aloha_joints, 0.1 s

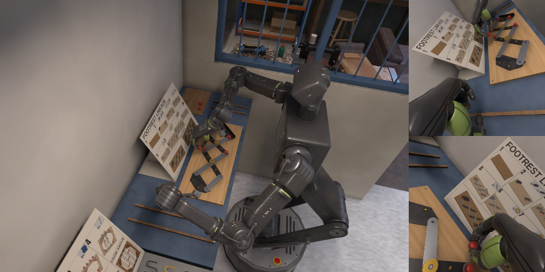R joints 87 28 -92 116 50 -77 76, 452 -11 895, 0 0 -100, 95 31 0, 10, tips 15 33 124, 24 58 125, 7 58 125, -10 43 56, -22 42 51. L joints 43 47 -11 85 -97 101 129, 490 340 920, 0 0 -100, -38 93 0, 18, tips 17 -24 106, 17 -70 108, 6 -43 74, -10 -40 66, -21 -39 60. Torso joints 364. Base. Camera 270 936 1950, 12 -69 -71, -98 -21 4
[0.759, 0.814, -0.200, 1.481, -1.690, 1.759, 2.257, 0.18, 0.017, -0.024, 0.106, 0.017, -0.070, 0.108, 0.006, -0.043, 0.074, -0.010, -0.040, 0.066, -0.021, -0.039, 0.060, 1.515, 0.485, -1.613, 2.032, 0.873, -1.344, 1.323, 0.11, 0.015, 0.033, 0.124, 0.024, 0.058, 0.125, 0.007, 0.058, 0.125, -0.010, 0.043, 0.056, -0.022, 0.042, 0.051, 0.364, 0.000, 0.000, 0.000]

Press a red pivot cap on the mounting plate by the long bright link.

[0.758, 0.813, -0.200, 1.481, -1.690, 1.759, 2.258, 0.19, 0.016, -0.023, 0.106, 0.017, -0.071, 0.108, 0.006, -0.043, 0.074, -0.010, -0.040, 0.065, -0.021, -0.039, 0.060, 1.499, 0.317, -1.601, 1.945, 0.855, -1.402, 1.381, 0.00, 0.017, 0.043, 0.120, 0.023, 0.052, 0.123, 0.006, 0.053, 0.123, -0.011, 0.043, 0.055, -0.021, 0.042, 0.051, 0.364, 0.000, 0.000, 0.000]
